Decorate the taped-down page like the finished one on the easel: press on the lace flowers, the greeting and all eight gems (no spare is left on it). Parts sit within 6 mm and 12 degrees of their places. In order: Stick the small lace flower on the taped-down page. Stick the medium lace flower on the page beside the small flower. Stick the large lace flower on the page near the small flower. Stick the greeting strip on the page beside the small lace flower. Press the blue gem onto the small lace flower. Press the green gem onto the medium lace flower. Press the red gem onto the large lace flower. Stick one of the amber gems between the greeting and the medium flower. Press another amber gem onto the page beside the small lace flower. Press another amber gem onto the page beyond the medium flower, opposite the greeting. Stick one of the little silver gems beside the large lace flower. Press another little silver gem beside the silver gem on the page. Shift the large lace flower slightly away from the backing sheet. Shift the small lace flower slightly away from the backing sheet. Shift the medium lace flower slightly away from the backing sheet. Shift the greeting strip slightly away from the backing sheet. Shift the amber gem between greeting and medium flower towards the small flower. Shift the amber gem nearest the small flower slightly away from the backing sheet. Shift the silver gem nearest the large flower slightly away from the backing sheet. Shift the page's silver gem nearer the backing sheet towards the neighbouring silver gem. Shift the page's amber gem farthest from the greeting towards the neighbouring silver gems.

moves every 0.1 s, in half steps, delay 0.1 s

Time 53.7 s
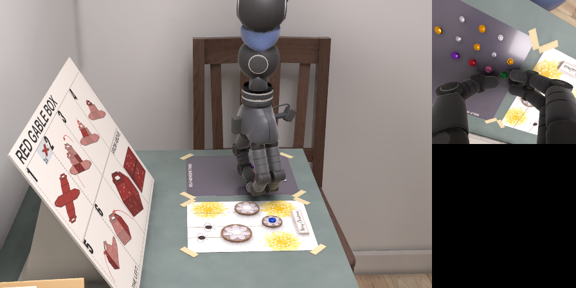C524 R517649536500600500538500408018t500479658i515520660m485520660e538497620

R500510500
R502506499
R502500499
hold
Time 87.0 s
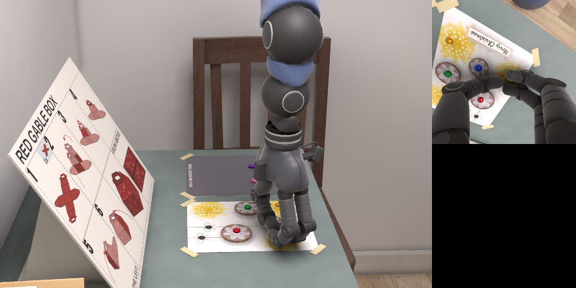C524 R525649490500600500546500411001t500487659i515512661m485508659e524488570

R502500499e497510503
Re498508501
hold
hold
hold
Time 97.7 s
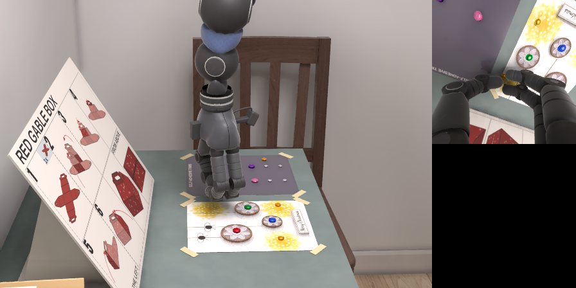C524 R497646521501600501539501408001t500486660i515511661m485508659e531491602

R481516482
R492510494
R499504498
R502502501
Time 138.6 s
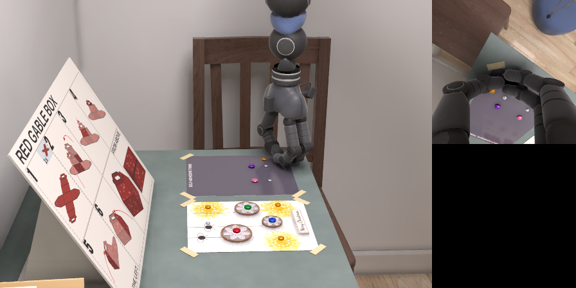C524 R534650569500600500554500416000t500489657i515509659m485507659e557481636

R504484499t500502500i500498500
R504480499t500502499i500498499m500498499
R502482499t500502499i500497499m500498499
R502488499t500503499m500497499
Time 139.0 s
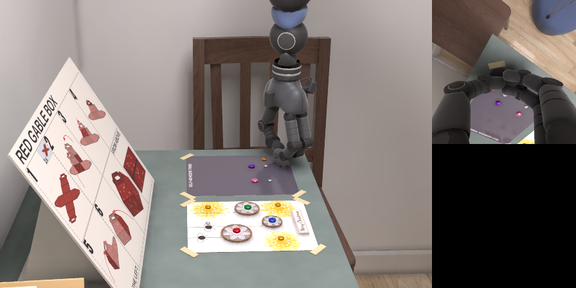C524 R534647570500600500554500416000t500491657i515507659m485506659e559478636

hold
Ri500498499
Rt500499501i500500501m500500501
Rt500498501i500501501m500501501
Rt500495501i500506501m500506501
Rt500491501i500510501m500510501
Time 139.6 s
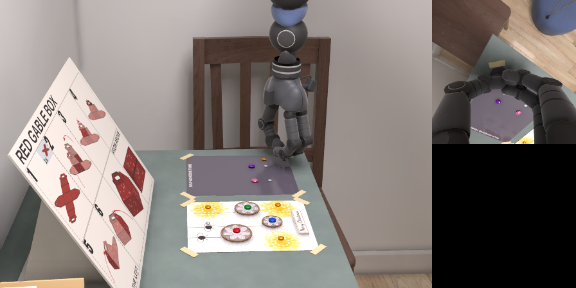C524 R534647569500600500554500416000t500491658i515506659m485506660e560477636

Rt500491501i500510501m500511501
Rm500508500
hold
hold
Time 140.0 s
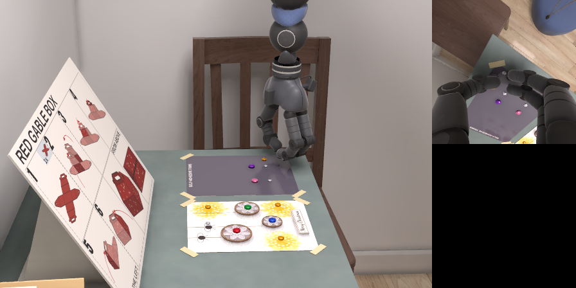C524 R534647569500600500554500416013t500481659i515517660m485517660e560477636

hold
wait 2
R497492480
R489486457500496500500
R479486435502494499500e463528477
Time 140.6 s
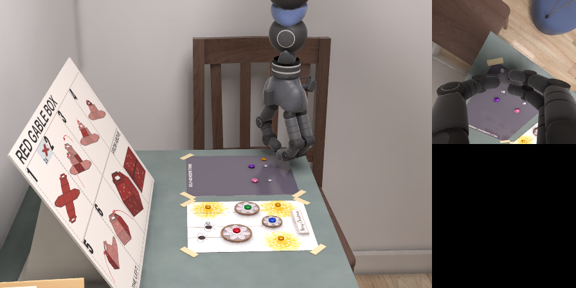C524 R533646567500600500555500416014t500481659i515517660m485518660e559478636

R473492420500492500500e452538467
R474504418500492500500e448560475
R478514427500492500500e451588494
R484520448e461582500
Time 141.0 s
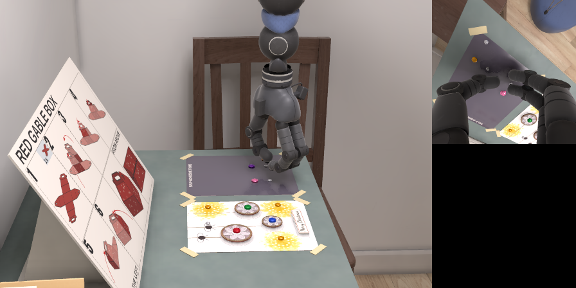C524 R527646551500600501559500420014t500481659i515517660m485518660e550485630

R489518468499496502500
R497508482499498502500
hold
hold
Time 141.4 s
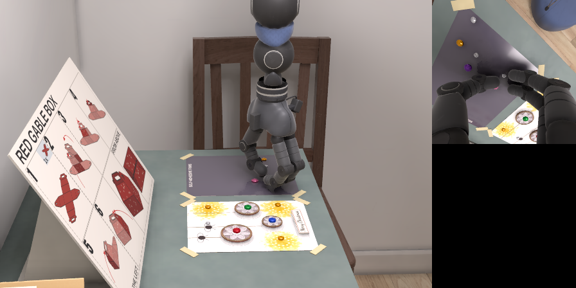C524 R525649544500600500561500421014t500481659i515517661m485518660e543496628

hold
R500504500
R498508499
R499510498
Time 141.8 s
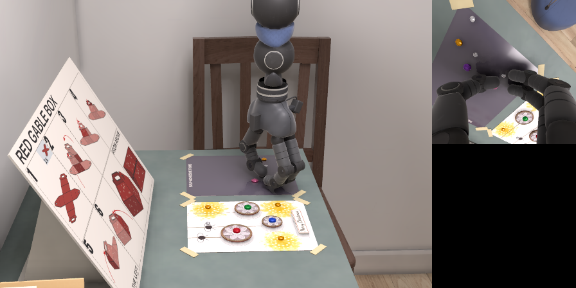C524 R525650544500600500561500421014t500481659i515517661m485518660e543496628

R502506499
hold
Ri500501500
hold
hold
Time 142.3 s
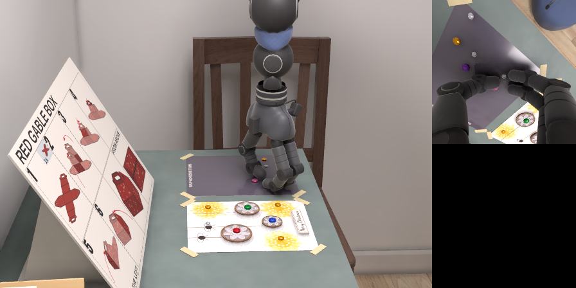C524 R524651544500600500561500421014t500481658i515517660m485518660e542497627

R502496501
hold
hold
R502500499
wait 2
Rt500504500i500496500m500496500
Rt500505500i500495500
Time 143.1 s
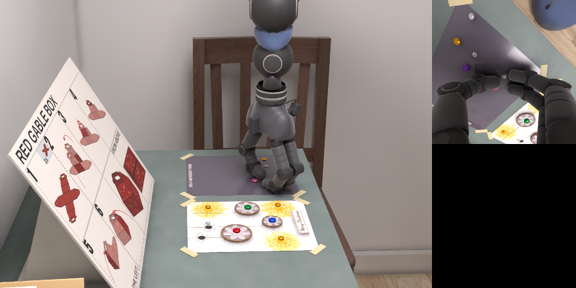C524 R524651544500600500561500421014t500481658i515518660m485518660e542497627

Rm500495500
Rt500504500i500495500m500496500
Ri500496500m500496500
Rt500503500i500496500m500496500
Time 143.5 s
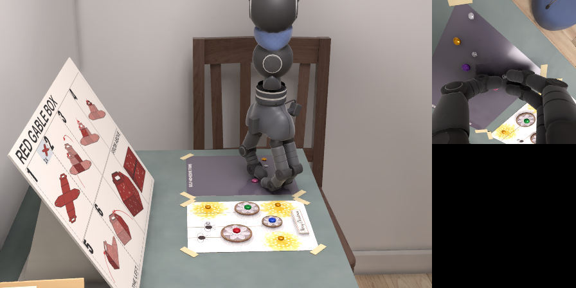C524 R524651544500600500561500421004t500486658i515513660m485513660e542497627

Rt500503500i500500501m500496500
Rt500499500i500501500m500496500
Rt500500499i500499499m500501500
Rt500502498i500497498m500500499
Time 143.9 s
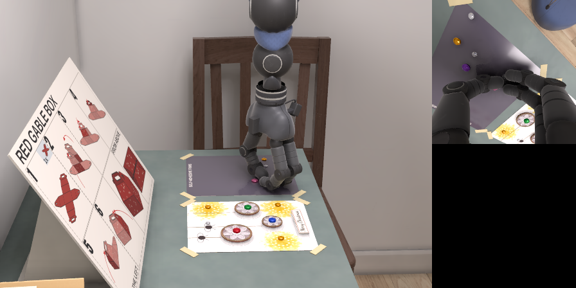C524 R524651544500600500561500421000t500488658i515512660m485509660e542497627

Rt500503498i500496499m500500499
Rm500499499
Rt500504498
hold
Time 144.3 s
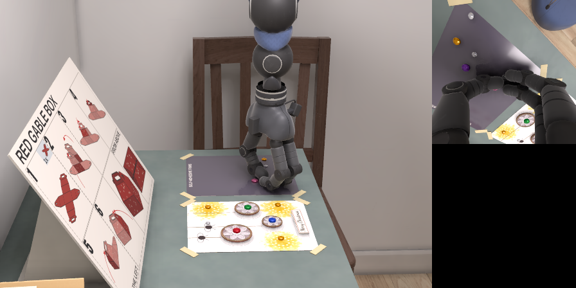C524 R524651544500600500561500421000t500488658i515511660m485508659e542497627

hold
Ri500495498m500499500
R502496499
hold
R502494499
R504492499t500502500i500498500m500499500
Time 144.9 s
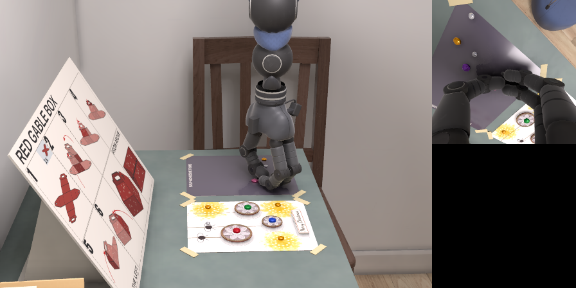C524 R524651544500600500561500421000t500491656i515508658m485507658e542497627

R504490499
R502488499m500498500
R502490499t500502500i500498500
R502494501
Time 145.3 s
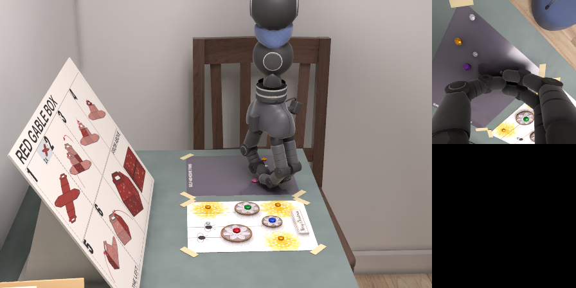C524 R524650544500600500561500421000t500492656i515507659m485507659e543496628

R502496501t500501500
Rt500499501i500500501m500500501
hold
R502488499
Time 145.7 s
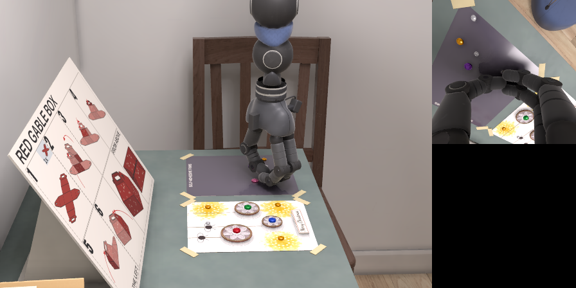C524 R524649544500600500561500421000t500492657i515507660m485507659e543496628

R503478503t500501499i500499499m500499499
R503478528t500499500i500501500m500501500e522458505
R503484559t500494500i500506500m500506500e533418493
R501494574t500490502i500510501m500510501e537438509
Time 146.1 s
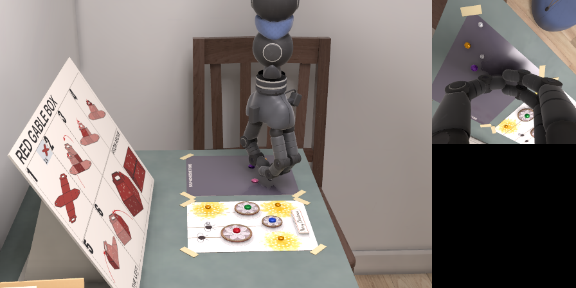C524 R524646548500600500561500421000t500491658i515507660m485507660e545492629

R500512568t500490501i500510500m500510500e527488530
R500522548
R500512523i500503500m500503500
hold
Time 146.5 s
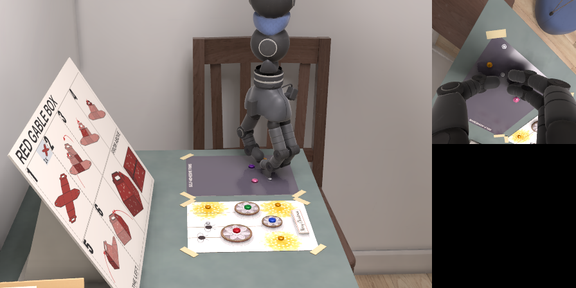C524 R524649561500600500561500421014t500481659i515517660m485517660e552484632

hold
hold
hold
hold
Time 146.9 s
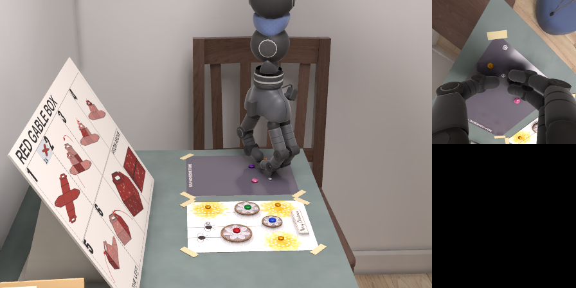C524 R524649561500600500561500421014t500480659i515517660m485518660e552484632

R502498501
hold
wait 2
R500502500
R498508501
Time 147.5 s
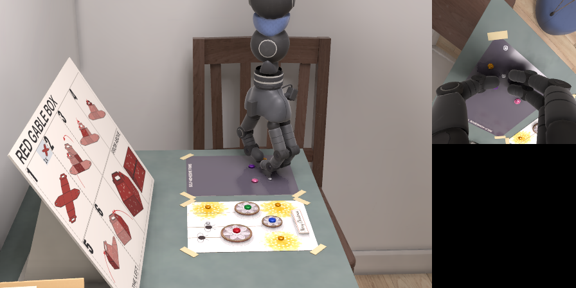C524 R524649561500600500561500421014t500480659i515517660m485518660e552484632

R500510500
R502506499
R502500499500500500500
hold
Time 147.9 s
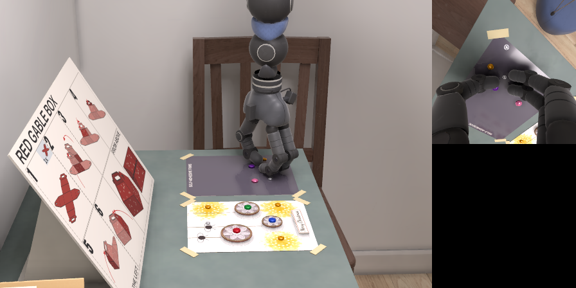C524 R523651561500600500561500421014t500480658i515517660m485518660e551486632

hold
R502496499
Rt500501500
hold
R504500499
hold
Rt500499500
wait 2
R502496499t500499501
R502494501i500501501m500501501
